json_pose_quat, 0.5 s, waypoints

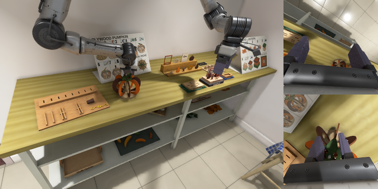R -9 -31 139, -36 37 -85, 72 70 0, 36. L 413 164 280, 5 -4 -100, 12 -99 4, 94. Base. Camera 612 -541 555, -57 58 -59, 67 74 7
{"right": {"position": [-0.009, -0.031, 0.139], "rotation": [0.250, -0.374, -0.887, -0.105], "gripper": 0.036}, "left": {"position": [0.413, 0.164, 0.280], "rotation": [0.020, 0.998, 0.059, 0.023], "gripper": 0.094}, "base": [0.000, 0.000, 0.000]}

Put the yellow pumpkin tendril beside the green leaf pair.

{"right": {"position": [-0.006, -0.054, 0.161], "rotation": [0.245, -0.336, -0.904, -0.100]}}
